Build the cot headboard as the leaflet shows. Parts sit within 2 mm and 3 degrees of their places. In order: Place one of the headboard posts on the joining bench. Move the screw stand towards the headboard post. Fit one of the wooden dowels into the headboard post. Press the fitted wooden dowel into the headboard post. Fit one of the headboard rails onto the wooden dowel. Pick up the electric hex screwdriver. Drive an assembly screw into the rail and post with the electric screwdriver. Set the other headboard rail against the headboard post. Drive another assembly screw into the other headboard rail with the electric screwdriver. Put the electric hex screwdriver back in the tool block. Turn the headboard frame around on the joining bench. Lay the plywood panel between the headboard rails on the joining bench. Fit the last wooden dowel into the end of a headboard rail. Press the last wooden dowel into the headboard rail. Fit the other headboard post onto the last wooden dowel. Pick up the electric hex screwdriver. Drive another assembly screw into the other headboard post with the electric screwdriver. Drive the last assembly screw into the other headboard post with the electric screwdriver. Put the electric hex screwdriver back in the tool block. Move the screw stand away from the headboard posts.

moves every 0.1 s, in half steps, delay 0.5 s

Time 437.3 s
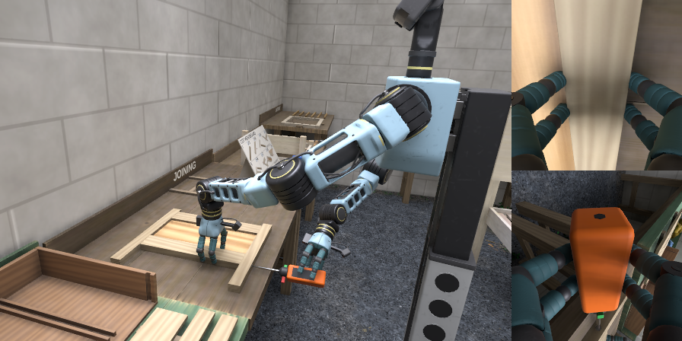C518 R542647456456558431484420443034t519477629i519527631m481528631r481477629e619591545 L472644479502600509472509404053t518534630i519465631m481465631r481534631e522563422

R508494498 L504500503496500500500
R520494495
R531496491
R547496486
R557496481
R545496487
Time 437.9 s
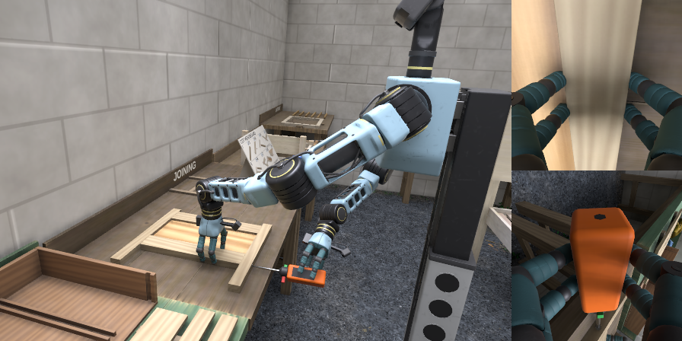C518 R542646457456558431484420443034t518477629i519527631m481528631r481477629e619591545 L472644479502600508472508404053t519534630i519465631m481465631r481534631e522563423

hold
hold
hold
R503498501
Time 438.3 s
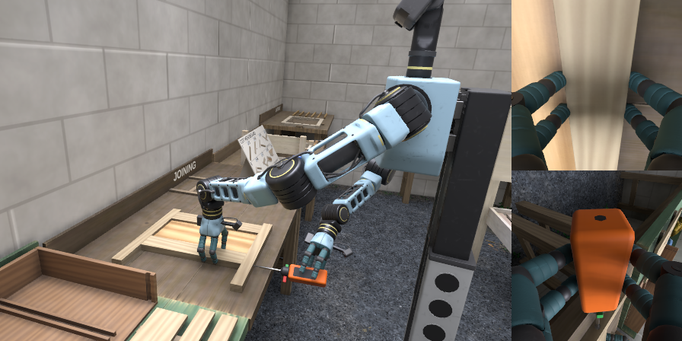C518 R545646456456557431483419443034t518477629i519527631m481527631r481477629e622591545 L472644479502600508472508404052t519534630i519465631m481465631r481534631e522563423

hold
Lt500477494i500535489m500536488r500465488
Lt500499500i500499500m500499500r500499500
Lt500502500i500498500m500498500r500502500
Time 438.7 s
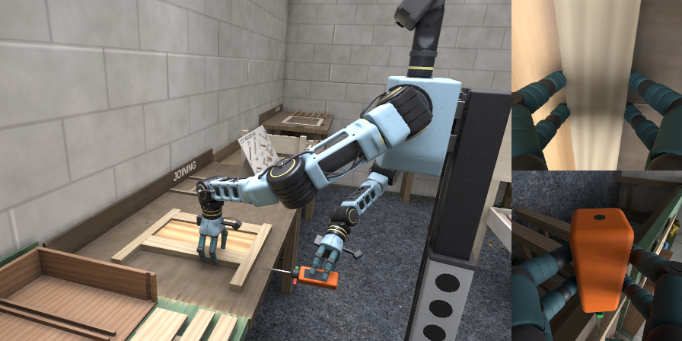C518 R550646454455556430484418445034t518477629i519527631m481527631r481477629e626592545 L472644479502600508472508404052t519534630i519465631m481465631r481534631e522563424

Lt500504500i500496500m500496500r500504500
Lt500510500i500491500m500491500r500510500
L501500502t500513500i500488500m500488500r500513500
Lt500509501i500488500m500487500r500510500
Li500490500m500490500r500505500
Li500498500r500501500
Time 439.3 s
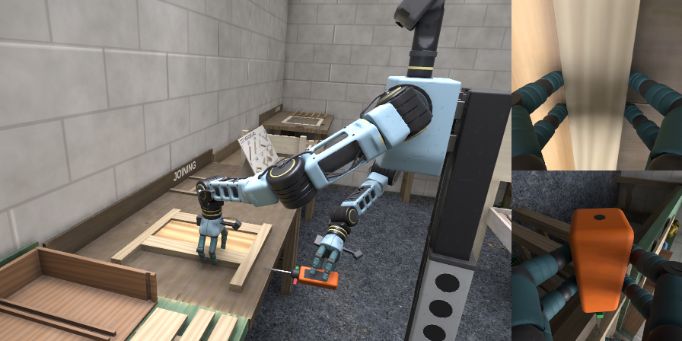C518 R550646454455556430484418445034t518477629i519527631m481527631r481477629e626592545 L472644479502600507472507404059t519536630i519462631m481462631r481537631e521563424

Li500502500m500501500
L503484501m500504500
L503462501
L503440501i500502500m500504500
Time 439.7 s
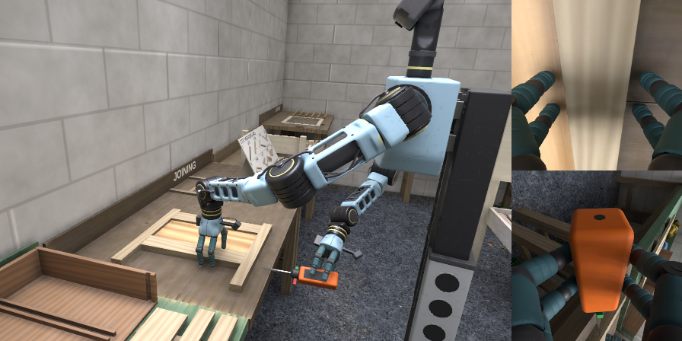C518 R550646454455556430484418445034t518477629i519527631m481527631r481477629e626592545 L472644479502600507472507404082t519548631i519450631m481450631r481547631e521563424

L503428501m500502500
L504436500
L504458498
L502478499
